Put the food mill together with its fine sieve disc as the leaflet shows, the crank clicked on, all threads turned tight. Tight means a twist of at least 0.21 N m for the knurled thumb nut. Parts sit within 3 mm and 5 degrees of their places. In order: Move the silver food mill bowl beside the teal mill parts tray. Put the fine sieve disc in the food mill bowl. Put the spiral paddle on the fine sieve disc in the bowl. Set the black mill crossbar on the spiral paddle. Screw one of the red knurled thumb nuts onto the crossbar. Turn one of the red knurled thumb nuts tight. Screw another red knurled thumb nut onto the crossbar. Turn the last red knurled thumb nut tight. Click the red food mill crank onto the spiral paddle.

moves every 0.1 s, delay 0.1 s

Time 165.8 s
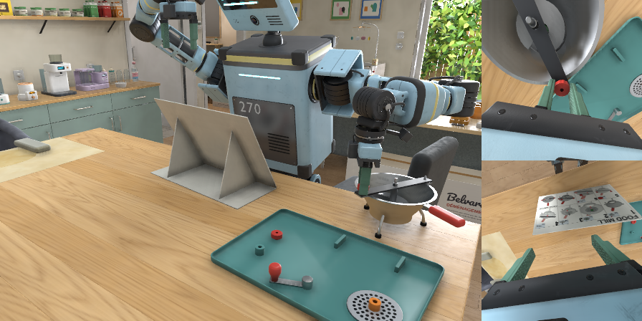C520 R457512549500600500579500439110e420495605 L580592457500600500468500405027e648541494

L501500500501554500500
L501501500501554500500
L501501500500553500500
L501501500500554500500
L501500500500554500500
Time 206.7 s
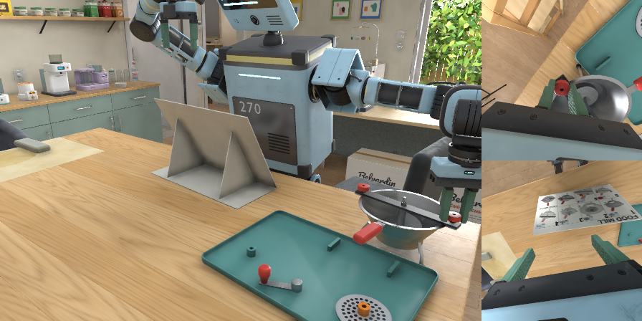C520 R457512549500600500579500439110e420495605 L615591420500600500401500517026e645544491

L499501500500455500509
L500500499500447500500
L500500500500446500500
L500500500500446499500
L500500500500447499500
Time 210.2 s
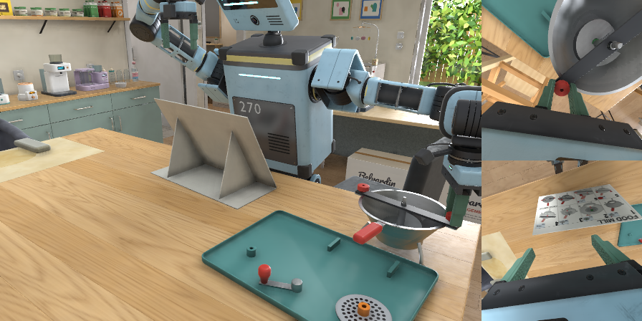C520 R457512549500600500579500439110e420495605 L615592420500600500533500594026e645545491

L500500500501554500500
L500500500501554500500
L500500500501554500500
L500500500501554500500
L500500500501554500500
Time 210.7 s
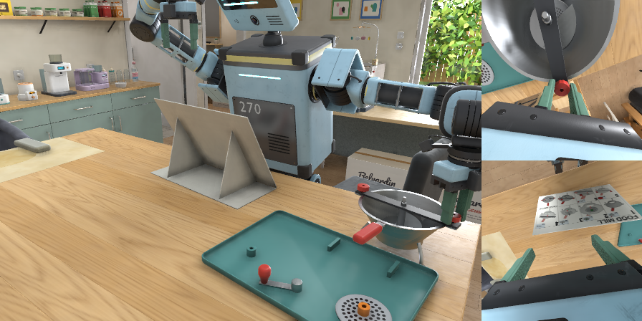C520 R457512549500600500579500439110e420495605 L615592420500600499598500521026e645545491

L500500500501553500500
L500500501501554500500
L500500501501554500500
L500500500501555500500
L500500500500554500500
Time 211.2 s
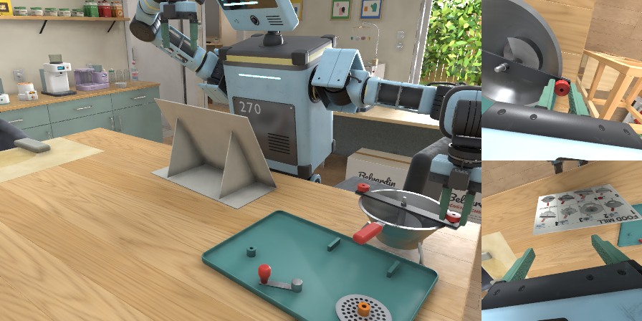C520 R457512549500600500579500439110e420495605 L615592420500600500569500427026e645545491

L500500500500554500500
L500500500501554500500
L500500500501554500500
L500500500501554500500
L500500500501554500500
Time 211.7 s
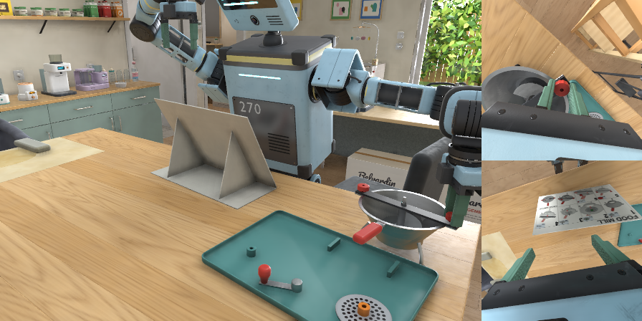C520 R457512549500600500579500439110e420495605 L615592420500600499474500403026e645545491

L500500501501554500500
L500501501501554500500
L500500501501555500500
L500500500501554500500
L500500500500550500500
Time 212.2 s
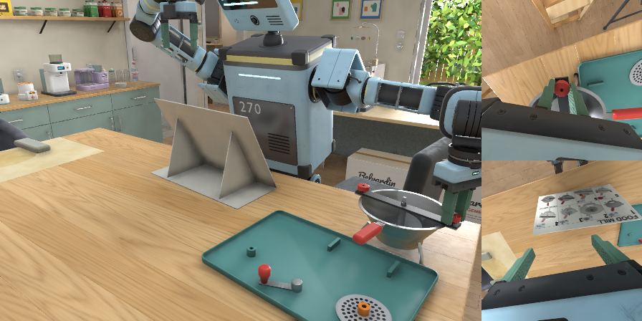C520 R457512549500600500579500439110e420495605 L615592420500600500404500472026e645545491

L500500500500532500500
hold
L500500500
hold
L500500501500500499510
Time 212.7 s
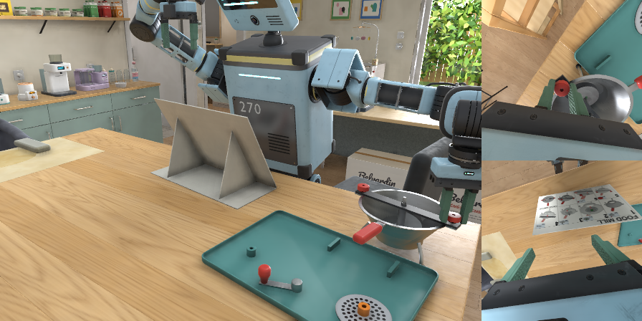C520 R457512549500600500579500439110e420495605 L615592420500600500402500520026e645545491

L500500501500500499508
L500500502500496500500
L500500501500477500500
L501500500500457500500
L500500500500448500500
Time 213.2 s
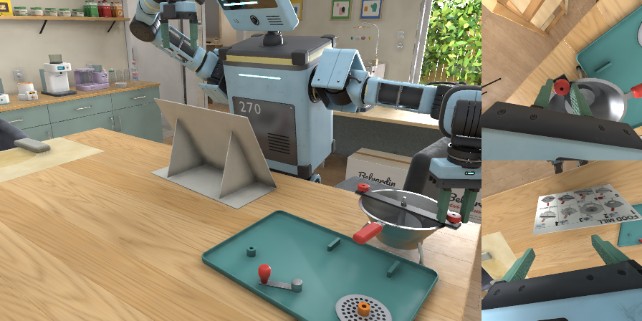C520 R457512549500600500579500439110e420495605 L615592420500600500400500497034e645544491

L500500500500446500500
L500500500500446500500
L500500500500446500500
L500500500500446499500
L500500500500447499500
